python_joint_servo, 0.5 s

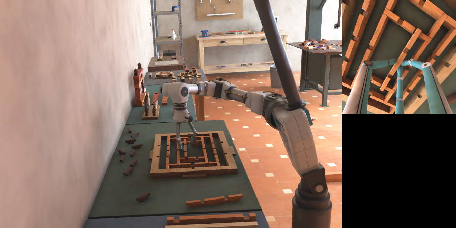R joints 115 60 -84 106 -81 100 -134, 543 -238 27, -4 4 -100, 100 1 -4, 6, tips 0 -13 198, 4 6 197, -4 6 196. Torso joints 126. Base. Camera 549 1380 710, 3 -96 -29, -100 -1 -6
arm.servo_j([2.008, 1.054, -1.472, 1.848, -1.415, 1.739, -2.338])
arm.gripper.move(0.006)
arm.move_thumb(0.000, -0.013, 0.198)
arm.move_index(0.004, 0.006, 0.197)
arm.move_middle(-0.004, 0.006, 0.196)
torso.move(0.126)
base.move(0.000, 0.000, 0.000)

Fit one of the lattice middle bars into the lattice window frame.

arm.servo_j([2.003, 1.060, -1.471, 1.864, -1.416, 1.734, -2.330])
arm.gripper.move(0.019)
arm.move_thumb(0.000, 0.010, 0.189)
arm.move_index(-0.017, -0.009, 0.186)
arm.move_middle(0.016, -0.009, 0.185)
